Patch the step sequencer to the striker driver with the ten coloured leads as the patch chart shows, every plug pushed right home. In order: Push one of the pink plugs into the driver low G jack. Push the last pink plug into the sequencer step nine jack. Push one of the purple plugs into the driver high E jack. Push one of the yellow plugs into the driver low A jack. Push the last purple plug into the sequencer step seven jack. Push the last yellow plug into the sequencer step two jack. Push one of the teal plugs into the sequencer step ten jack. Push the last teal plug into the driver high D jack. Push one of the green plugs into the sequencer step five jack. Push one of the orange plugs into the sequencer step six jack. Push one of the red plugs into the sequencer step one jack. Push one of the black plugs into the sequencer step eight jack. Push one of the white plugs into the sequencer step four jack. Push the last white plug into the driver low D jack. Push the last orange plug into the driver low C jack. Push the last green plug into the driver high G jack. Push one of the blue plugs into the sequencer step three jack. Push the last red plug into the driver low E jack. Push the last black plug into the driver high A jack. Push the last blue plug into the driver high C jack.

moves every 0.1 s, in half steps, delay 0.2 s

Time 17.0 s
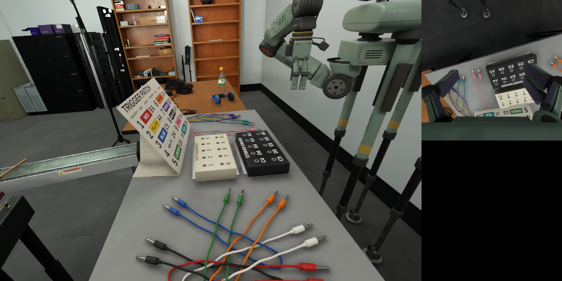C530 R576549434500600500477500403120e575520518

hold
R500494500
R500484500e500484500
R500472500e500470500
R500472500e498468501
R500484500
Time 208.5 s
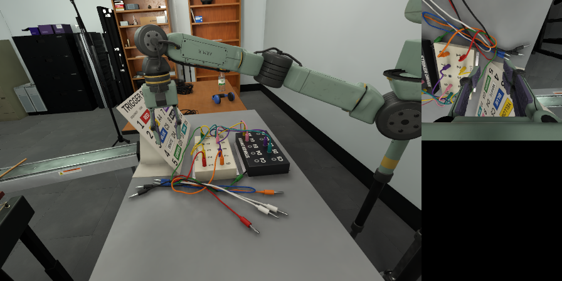C530 R464566380500600500406500467046e545530408

R478534489499436498500
R478536489499436498500
R479536491500436496500
R481540490504436494500
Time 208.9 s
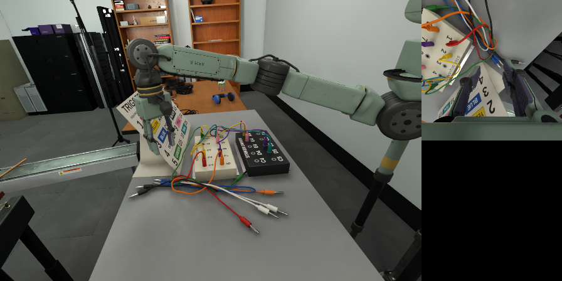C530 R459572378502600499426501432046e543533403

R485542491507436495500
R487542490510436498500
R491544493513436499500
R493548492516438502500
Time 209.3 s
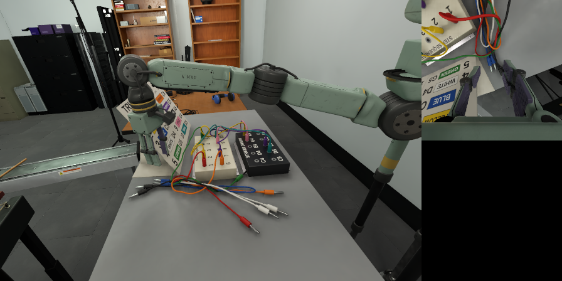C530 R456581376505600505469507405046e539538393

R494554496515452505500
R497558497511466506500
R499550498
R499536498501494502500
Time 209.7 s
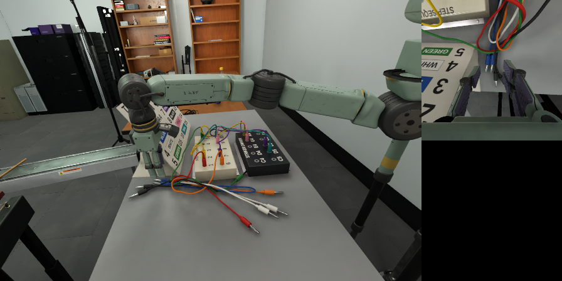C530 R454592375500599516504516401046e538542397

R500518500
R500508500
hold
hold
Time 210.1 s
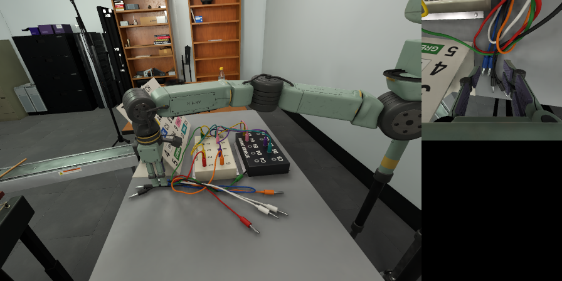C530 R454597374499599517506517402046e539544398

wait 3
R498514505500506500500
R497528510500510500500
R498536512500508500500
R499530509
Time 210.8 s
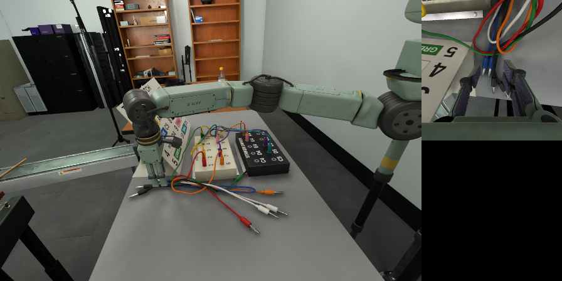C530 R454600375499599517503517401046e538546398

R501524508
R500516504
R499510498491498499500
R501508491482496499500
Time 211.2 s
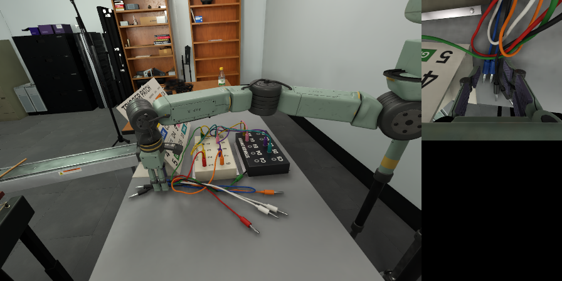C530 R454605377499599517501517401046e538548400

R503506486480492497500
R504508477482488499500
R503504464487484499500
R505500453491480499500
